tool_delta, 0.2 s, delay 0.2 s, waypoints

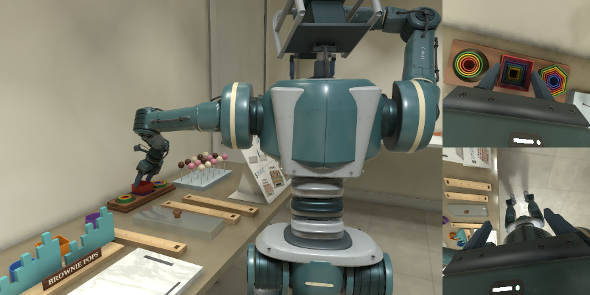R 292 25 1108, 0 100 0, 98 0 -17, 110. L -352 452 1394, -46 85 26, 49 0 87, 65. Base. Camera 527, 0 21 98, 100 2 0

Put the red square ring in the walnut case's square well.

R500500501 L495499509500500500496 B500500500
